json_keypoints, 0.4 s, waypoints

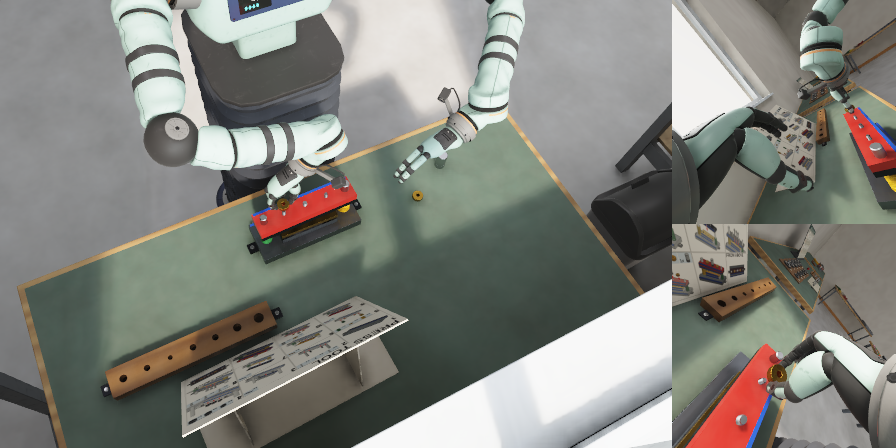R 370 -120 157, 0 -1 -100, -3 -100 1, 12, tips 12 22 104, 12 55 105, 5 37 53. L 455 128 253, 0 -53 -85, -37 79 -49, 69, tips 13 2 105, 20 -80 105, 5 -81 105. Base. Camera 924 -313 1229, -39 23 -89, 44 90 4
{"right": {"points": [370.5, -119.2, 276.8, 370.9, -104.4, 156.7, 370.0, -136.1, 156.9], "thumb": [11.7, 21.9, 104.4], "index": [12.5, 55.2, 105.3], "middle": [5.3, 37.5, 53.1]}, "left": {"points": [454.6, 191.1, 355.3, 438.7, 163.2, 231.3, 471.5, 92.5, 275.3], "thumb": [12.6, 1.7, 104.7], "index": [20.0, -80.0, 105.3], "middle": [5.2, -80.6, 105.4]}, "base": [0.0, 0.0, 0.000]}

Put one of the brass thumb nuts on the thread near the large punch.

{"right": {"points": [370.5, -119.9, 262.9, 370.0, -110.0, 142.9, 370.0, -130.0, 142.9], "thumb": [14.5, 39.0, 99.6], "index": [15.1, 38.9, 100.2]}, "left": {"points": [454.9, 189.5, 355.7, 438.9, 162.6, 231.4, 471.9, 91.2, 275.3], "thumb": [12.4, 2.6, 104.9], "index": [20.0, -81.0, 105.4], "middle": [5.1, -80.4, 105.4]}, "base": [0.1, 0.2, 0.000]}
